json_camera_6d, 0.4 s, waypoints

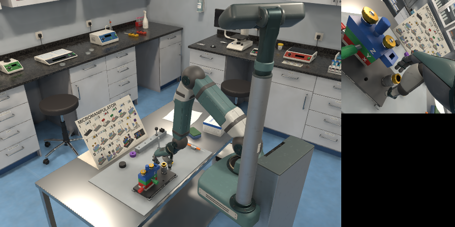R -43 276 1647, 8 79 61, -85 -27 46, 62, tips 15 2 124, 24 78 125, 6 80 125. Base. Camera 1125, 0 -87 -49
{"arm": {"position": [-0.043, 0.276, 1.647], "rotation": [-0.529, 0.550, -0.647, -0.845, -0.269, 0.462], "gripper": 0.062, "thumb": [0.015, 0.002, 0.124], "index": [0.024, 0.078, 0.125], "middle": [0.006, 0.080, 0.125]}, "base": [0.000, 0.000, 0.000]}

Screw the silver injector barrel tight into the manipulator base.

{"arm": {"position": [-0.037, 0.281, 1.646], "rotation": [-0.462, 0.611, -0.642, -0.881, -0.235, 0.411], "gripper": 0.051, "thumb": [0.015, 0.012, 0.124], "index": [0.024, 0.076, 0.125], "middle": [0.006, 0.077, 0.125]}, "base": [0.000, 0.000, 0.001]}
